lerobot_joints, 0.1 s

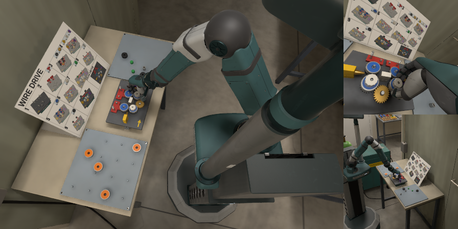R joints -58 34 123 -13 12, 313 438 955, -11 6 -99, 67 74 -3, 34, tips 15 22 125, 24 71 125, 6 71 125. Torso joints 728. Base. Camera -164 330 1827, 39 -5 -92, -2 -100 5
{"j1.pos": -57.5, "j2.pos": 33.5, "j3.pos": 123.5, "j4.pos": -13.0, "j5.pos": 12.1, "grip.pos": 35, "thumb_x.pos": 15.1, "thumb_y.pos": 22.4, "thumb_z.pos": 124.5, "index_x.pos": 23.7, "index_y.pos": 71.0, "index_z.pos": 125.4, "middle_x.pos": 6.4, "middle_y.pos": 71.2, "middle_z.pos": 125.4, "t1.pos": 728.3, "forward.pos": 0.0, "left.pos": 0.0, "turn_left.pos": 0.0}

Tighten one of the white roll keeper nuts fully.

{"j1.pos": -58.2, "j2.pos": 33.4, "j3.pos": 122.9, "j4.pos": -12.2, "j5.pos": 4.0, "grip.pos": 35, "thumb_x.pos": 15.4, "thumb_y.pos": 22.0, "thumb_z.pos": 124.6, "index_x.pos": 23.7, "index_y.pos": 71.2, "index_z.pos": 125.3, "middle_x.pos": 6.4, "middle_y.pos": 71.7, "middle_z.pos": 125.4, "t1.pos": 728.3, "forward.pos": 0.0, "left.pos": 0.0, "turn_left.pos": 0.0}
